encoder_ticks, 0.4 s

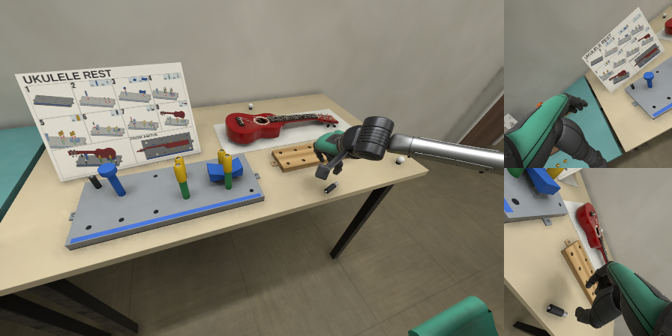R joints 92 91 -96 127 -140 59 -146, 470 -399 92, 10 -42 -90, 99 17 3, 26, tips 16 17 124, 15 71 125, 6 44 74, -10 40 66, -21 39 59. L joints 5 90 35 109 89 -85 19, 448 419 325, 0 -1 -100, -100 0 0, 96, tips 15 12 123, 21 -106 124, 4 -106 125, -13 -107 122, -28 -104 102. Torso joints 238. Base. Head -20 36. Camera 139 -30 473, 68 -28 -68, -34 -94 4
3095,3086,952,3488,451,2717,386,26,16,17,124,15,71,125,6,44,74,-10,40,66,-21,39,59,2099,3072,2448,3286,3058,1077,2265,96,15,12,123,21,-106,124,4,-106,125,-13,-107,122,-28,-104,102,238,0,0,2048,1822,2457

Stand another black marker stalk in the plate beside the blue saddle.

3027,3127,903,3520,287,2644,355,22,15,22,124,15,73,125,6,43,75,-10,40,67,-21,38,60,2099,3072,2448,3286,3058,1077,2265,96,15,12,123,21,-106,124,4,-106,125,-13,-107,122,-28,-104,102,238,0,0,2048,1822,2457
